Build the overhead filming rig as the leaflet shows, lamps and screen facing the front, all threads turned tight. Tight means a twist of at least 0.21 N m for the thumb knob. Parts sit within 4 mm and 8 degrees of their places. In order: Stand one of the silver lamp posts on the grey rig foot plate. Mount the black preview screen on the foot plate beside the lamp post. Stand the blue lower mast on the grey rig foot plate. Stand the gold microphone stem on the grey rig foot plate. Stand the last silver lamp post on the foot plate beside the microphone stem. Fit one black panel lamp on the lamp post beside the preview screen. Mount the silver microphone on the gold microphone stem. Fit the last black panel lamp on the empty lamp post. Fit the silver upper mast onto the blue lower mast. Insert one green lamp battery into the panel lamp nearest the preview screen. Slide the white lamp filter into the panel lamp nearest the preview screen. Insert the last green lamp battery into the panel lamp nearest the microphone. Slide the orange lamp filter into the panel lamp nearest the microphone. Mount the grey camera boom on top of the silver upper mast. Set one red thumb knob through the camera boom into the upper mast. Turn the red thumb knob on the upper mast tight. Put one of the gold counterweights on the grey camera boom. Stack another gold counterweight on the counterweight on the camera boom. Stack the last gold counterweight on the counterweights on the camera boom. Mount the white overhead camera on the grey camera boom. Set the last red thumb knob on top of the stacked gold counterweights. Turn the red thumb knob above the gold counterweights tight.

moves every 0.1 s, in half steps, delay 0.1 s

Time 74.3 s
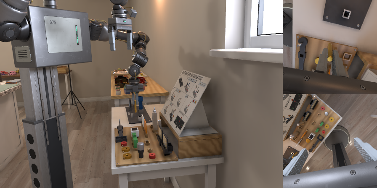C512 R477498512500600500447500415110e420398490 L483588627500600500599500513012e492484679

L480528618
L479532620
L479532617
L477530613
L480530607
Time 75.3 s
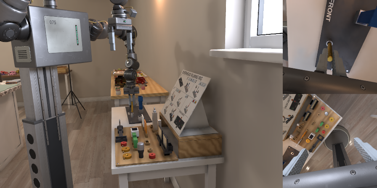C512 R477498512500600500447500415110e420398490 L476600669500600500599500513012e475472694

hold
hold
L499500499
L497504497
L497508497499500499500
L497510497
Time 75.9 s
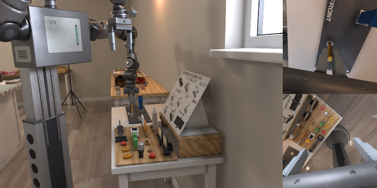C512 R477498512500600500447500415110e420398490 L475601669500600500599500513012e475472693

L499510499
L499512499
L500512500
L499514499
L499512499
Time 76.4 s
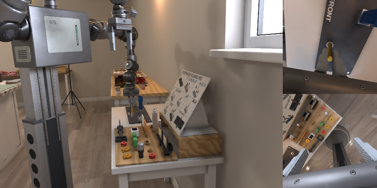C512 R477498512500600500447500415110e420398490 L475604669501600500599499513012e477475692

L499512499
L499512499
L499512499
L499512499
L499512499
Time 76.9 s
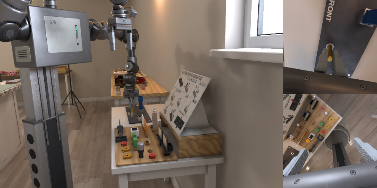C512 R477498512500600500447500415110e420398490 L475607669501600500599499513012e478477691

L499512499
L499512499
L499510499
hold
hold
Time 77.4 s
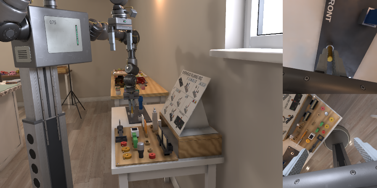C512 R477498512500600500447500415110e420398490 L475609669501600500599499513012e479480690

L499500499500500500518
hold
hold
hold
hold
hold
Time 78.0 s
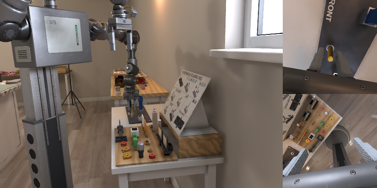C512 R477498512500600500447500415110e420398490 L475609669501600500599499513030e479480690

L500496500
L501474499
L502448493
L511432468
L520432434
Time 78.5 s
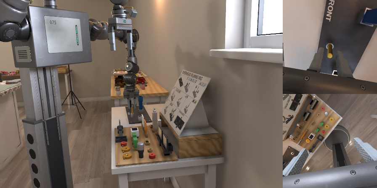C512 R477498512500600500447500415110e420398490 L475603668501600500599499513030e476473693

L531444405
L534458393
L537470385
L535476383e562546449
L533482383501500501500
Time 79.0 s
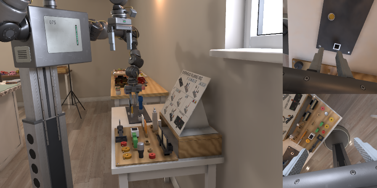C512 R477498512500600500447500415110e420398490 L483591644501600500599499513030e483478688

L534484385
L530490383
L530492381
L528496379
L528500382
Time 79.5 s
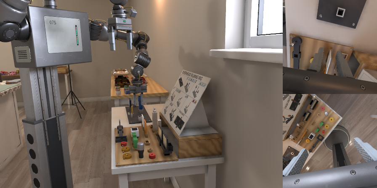C512 R477498512500600500447500415110e420398490 L491588616500600500599500513030e502488666

L530502381
L531502382
L534504382
L540506385
L549506389e527506395
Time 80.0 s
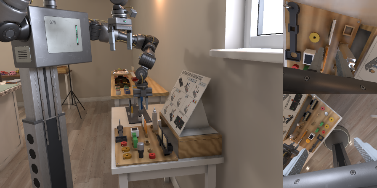C512 R477498512500600500447500415110e420398490 L499589588500600500599500514030e514495638

L559506397e521500400
L569508404499500501500
L571510415
L561508436500500500500
L545506454
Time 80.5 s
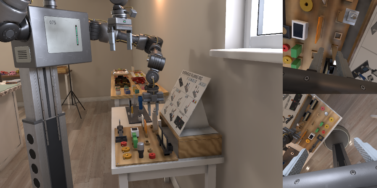C512 R477498512500600500447500415110e420398490 L514591564499600500599501514030e517495617

L523504475
hold
hold
hold
hold
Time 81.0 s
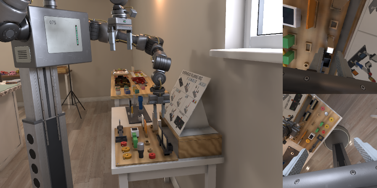C512 R477498512500600500447500415110e420398490 L519592560499600501599500514030e517496613

L500522500
L501542499
L500554500
L501546501
L500528500
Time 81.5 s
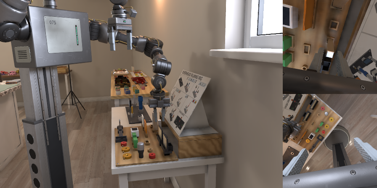C512 R477498512500600500447500415110e420398490 L519599560499600501599501514030e515501612

L500510500
hold
hold
L500500500499500499470
L500500500
hold
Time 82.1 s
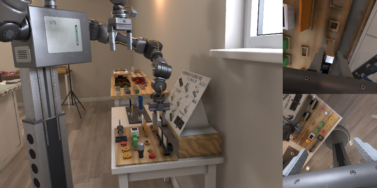C512 R477498512500600500447500415110e420398490 L519602560500600500599500513030e515502612

hold
hold
hold
L500486500
L500464500e508474503
L500456500
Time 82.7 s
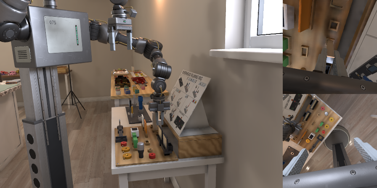C512 R477498512500600500447500415110e420398490 L519601560500600500599500514015e516500613

hold
L499492501
hold
hold
hold
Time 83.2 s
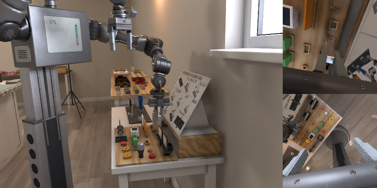C512 R477498512500600500447500415110e420398490 L519596560500600500599500513015e516497613

L497474503
L493448510
L480424528
L468424550e511444553
L454432571e508440567
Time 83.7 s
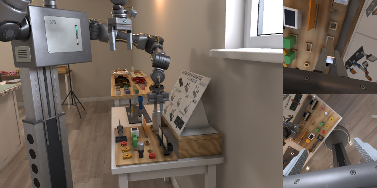C512 R477498512500600500447500415110e420398490 L517586563501600500599499514015e518490620

L447446586e499452578
L441462595e492460582
L442470599e487462582
L444478600e479472586
L446484603501500501500e472484598
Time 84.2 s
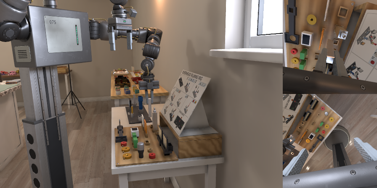C512 R477498512500600500447500415110e420398490 L504575584501600500599499513015e516480640

L455490606
L460496609
L470504611
L475512613
L480522613
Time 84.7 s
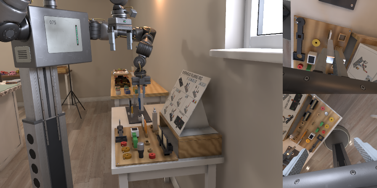C512 R477498512500600500447500415110e420398490 L494574610500600500599500513015e503478667

L483530610
L487542606
L490548600
L492556593
L494558583
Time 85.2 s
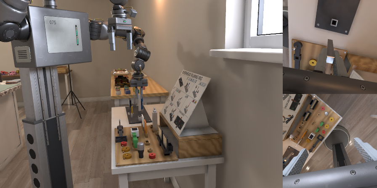C512 R477498512500600500447500415110e420398490 L490583636500600500599500513015e485476686

L496552559
L498542535
L500524511
hold
hold
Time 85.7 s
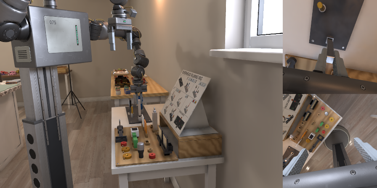C512 R477498512500600500447500415110e420398490 L490593647500600500599500513015e483477688

hold
hold
hold
hold
hold
L500498497
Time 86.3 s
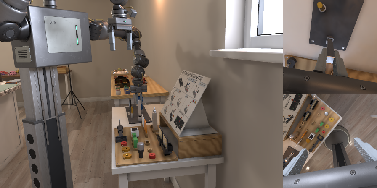C512 R477498512500600500447500415110e420398490 L490593647500600500599500513015e483476688

hold
hold
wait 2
L499504501
L499510501
L499512501
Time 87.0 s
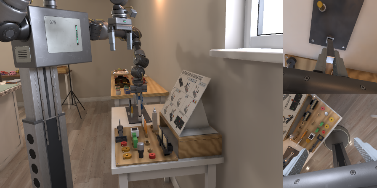C512 R477498512500600500447500415110e420398490 L490593647500600500599500513015e483477688

L500512500
L500512500
L499512499
L497512500
L499512501
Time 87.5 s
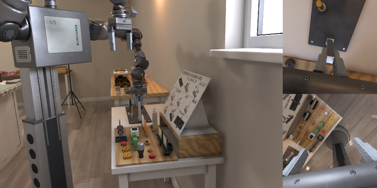C512 R477498512500600500447500415110e420398490 L490597647500600500599500513015e485478686

L499512501
L499512501
L500512500
L500512500
L500512500
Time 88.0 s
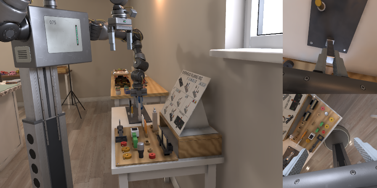C512 R477498512500600500447500415110e420398490 L490600647500600500599500513015e486480685

L499512501
L499512501
L499510501
hold
L500502500
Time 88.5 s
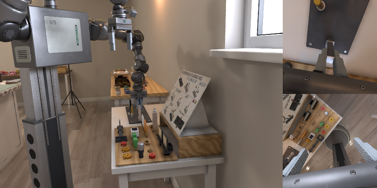C512 R477498512500600500447500415110e420398490 L490602647500600500599500513015e487481684

hold
hold
L500500500
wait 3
L500500500500500500513
hold
hold
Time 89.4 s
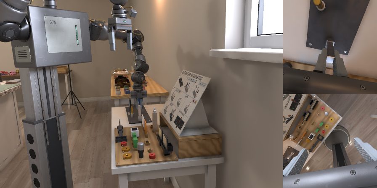C512 R477498512500600500447500415110e420398490 L490602647500600500599500513025e487482684

hold
L499500499
hold
L499492499
L500470497
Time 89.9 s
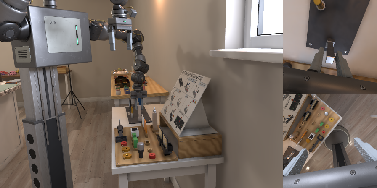C512 R477498512500600500447500415110e420398490 L489602647500600500599500513028e487481684

L502446487
L504432463
L507432435
L512448408
L515468391
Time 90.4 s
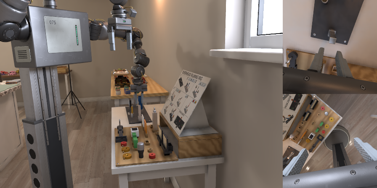C512 R477498512500600500447500415110e420398490 L491588636500600500599500513028e488478684

L516486383
L516492383e583528399
L514494382e579528386
L514494384e571522383
L514498384
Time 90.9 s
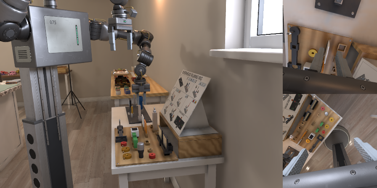C512 R477498512500600500447500415110e420398490 L495586608500600500599500513028e506486660

L520502384
L524506386
L528510388
L532512389
L537514391
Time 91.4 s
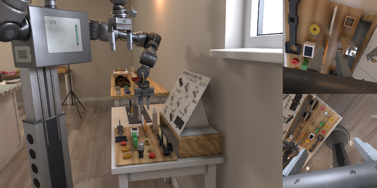C512 R477498512500600500447500415110e420398490 L501587580500600500599500513028e516490632

L541516392
L542518394e507508394
L544520395
L545518396
L542518399500500500500
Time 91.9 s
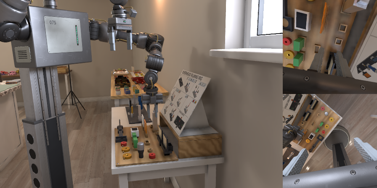C512 R477498512500600500447500415110e420398490 L512592554500600500599500513028e517493607

L539518410
L531518429
L522514451
L512506475
hold
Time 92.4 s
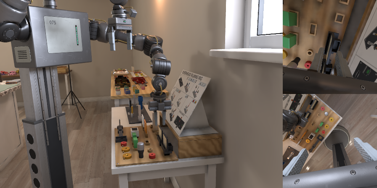C512 R477498512500600500447500415110e420398490 L519596539499600501599500513028e514496590

hold
L499500501
hold
hold
L500500500500500500492
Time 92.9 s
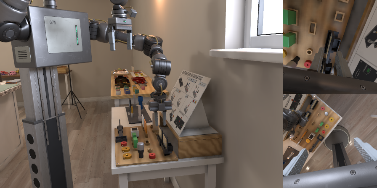C512 R477498512500600500447500415110e420398490 L519596539500600500599500513028e514496591

hold
hold
hold
L500504500
L499524499
L499546496
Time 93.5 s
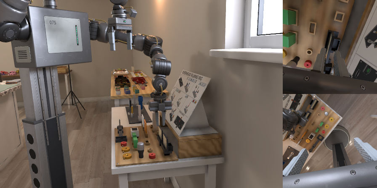C512 R477498512500600500447500415110e420398490 L519596539500600500599500513020e514497590

L500554497
L500546500
L500526500
hold
hold
